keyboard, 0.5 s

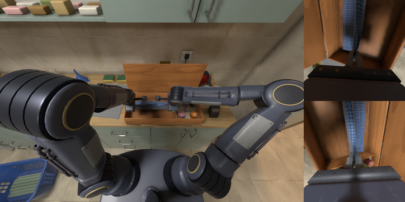R 120 557 391, 2 92 40, 0 -40 92, 6. L -123 562 392, 2 92 40, 0 40 -92, 7. Base. Head 0 53. Camera 651, 0 80 61, 100 0 0

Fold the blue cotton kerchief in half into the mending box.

R> f23 s17 k4 j1 x2 L> a1 f20 s17 k4 j1 x3
